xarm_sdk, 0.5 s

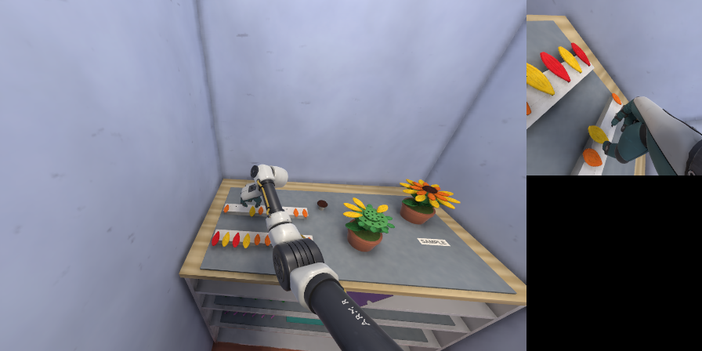R 693 -68 77, 30 -8 -95, 24 97 -1, 19, tips 15 23 125, 15 71 126, 6 43 74, -10 40 66, -22 39 59. Base. Head -10 31. Camera 101 -17 626, 82 -15 -55, -17 -99 1
arm.set_servo_cartesian([692.7, -68.2, 77.0, -179.7, 18.0, 165.9])
arm.set_gripper_position(165)
arm.move_thumb(15.1, 23.3, 124.7)
arm.move_index(15.4, 70.5, 125.7)
arm.move_middle(6.2, 43.4, 73.9)
arm.move_ring(-9.8, 39.9, 65.7)
arm.move_little(-21.5, 39.1, 59.2)
base.move(0.0, 0.0, 0.0)
head.move(-9.9, 30.9)

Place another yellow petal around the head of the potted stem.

arm.set_servo_cartesian([692.0, -69.2, 75.8, -179.8, 18.0, 165.8])
arm.move_thumb(15.1, 23.0, 124.6)
arm.move_index(15.3, 70.9, 125.6)
arm.move_middle(6.1, 43.5, 74.1)
arm.move_ring(-9.8, 39.8, 65.8)
arm.move_little(-21.3, 39.1, 59.3)
head.move(-9.8, 30.9)
